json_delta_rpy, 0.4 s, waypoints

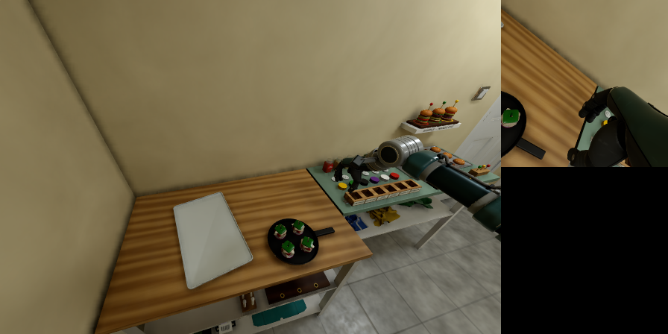R 533 -474 1162, -2 0 -100, 100 1 -2, 47, tips 15 16 124, 23 78 125, 7 78 125, -10 40 66, -22 39 60. Base. Head -14 37. Camera 136 -28 1616, 77 -19 -61, -25 -97 0

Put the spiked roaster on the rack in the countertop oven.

{"arm": {"position": {"x": -1.5, "y": 1.2, "z": -168.3}, "rotation": {"roll": 0.0, "pitch": -0.1, "yaw": 0.0}, "grip": 0.48, "thumb": {"thumb_x": 0.1, "thumb_y": -0.1, "thumb_z": 0.0}, "index": {"index_x": 0.0, "index_y": 0.2, "index_z": 0.0}, "ring": {"ring_x": 0.0, "ring_y": 0.0, "ring_z": -0.5}, "little": {"little_x": 0.2, "little_y": 0.0, "little_z": 0.1}}}
